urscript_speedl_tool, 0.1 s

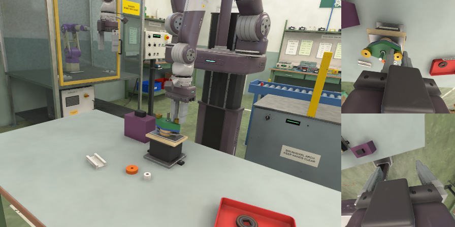R -290 68 1117, -1 100 1, -77 -1 63, 94. L 47 269 759, 0 100 0, 78 0 -63, 23. Base. Camera 438, 2 31 95, 100 -7 0

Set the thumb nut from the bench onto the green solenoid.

speedl(in_tool([0.000, 0.000, 0.000, 0.00, 0.00, 0.00]), a=5) # right
rq_move(0) # right
speedl(in_tool([-0.004, 0.003, 0.001, 0.00, 0.00, -2.06]), a=5) # left
rq_move(151) # left
set_base([0.000, 0.000, 0.00])
